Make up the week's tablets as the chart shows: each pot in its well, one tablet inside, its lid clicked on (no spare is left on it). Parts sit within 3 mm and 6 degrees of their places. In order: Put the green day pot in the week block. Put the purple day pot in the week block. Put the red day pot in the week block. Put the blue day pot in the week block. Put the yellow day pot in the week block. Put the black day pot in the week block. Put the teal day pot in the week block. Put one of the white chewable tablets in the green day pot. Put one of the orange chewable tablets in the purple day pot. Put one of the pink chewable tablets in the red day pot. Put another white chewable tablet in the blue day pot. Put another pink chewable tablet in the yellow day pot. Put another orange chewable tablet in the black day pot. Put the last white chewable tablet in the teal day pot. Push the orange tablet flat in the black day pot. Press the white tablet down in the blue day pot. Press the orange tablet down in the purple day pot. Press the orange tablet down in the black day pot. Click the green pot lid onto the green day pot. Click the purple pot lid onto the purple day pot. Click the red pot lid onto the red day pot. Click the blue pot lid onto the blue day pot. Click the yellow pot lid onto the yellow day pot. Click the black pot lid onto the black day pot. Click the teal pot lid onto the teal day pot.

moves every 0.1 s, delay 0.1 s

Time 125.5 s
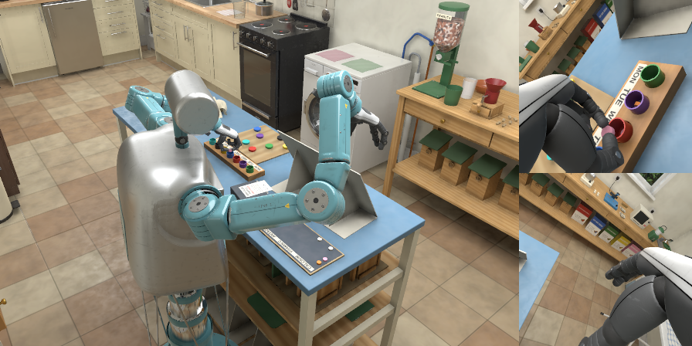C533 R571654513500600500593500536096t515488623i521606624m504606625e538656454 L468755682500600500403500475003t518467606i518441608m507456565e385678648

L491508527501496501500
L491509526500496501500
L491509526500496500500
L491509525501496500500
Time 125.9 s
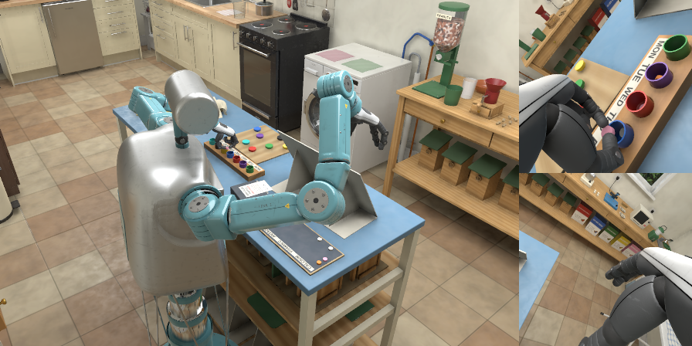C533 R571654513500600500593500536096t515488623i521606624m504606625e538656454 L464759694500600500405499469003t518467606i518441608m507456565e388680650

L492508522501496500500
L494507518500497500500
L495506514500498500500
L496505511
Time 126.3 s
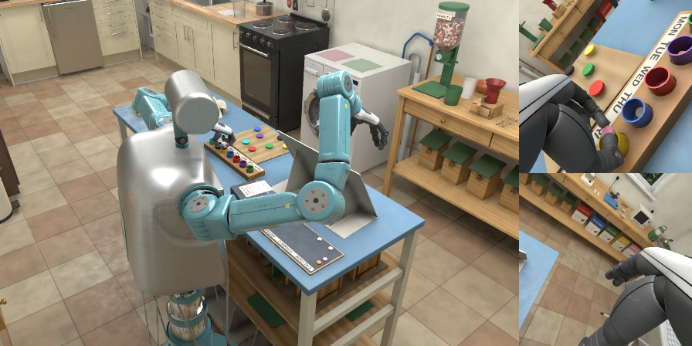C533 R571654513500600500593500536096t515488623i521606624m504606625e538656454 L460762703500600500406500465003t518467606i518441608m507456565e391682651

L498503506501499500500
hold
hold
hold
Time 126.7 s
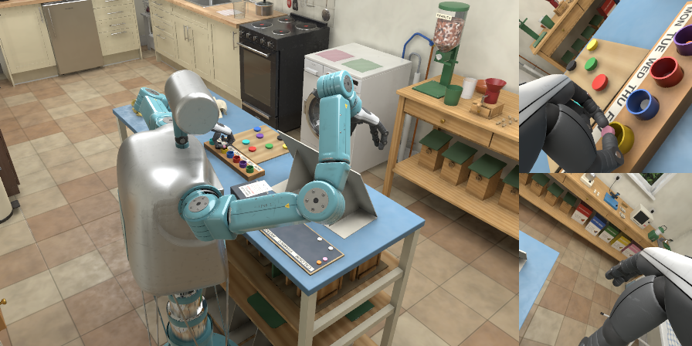C533 R571654513500600500593500536096t515488623i521606624m504606625e538656454 L460763705500600501407500464003t518467606i518441608m507456565e393682652

L500503500
L500505500499500500500i501504498
Lt500499500i500501500
L500501500t500501500i500499500
Lt500502500
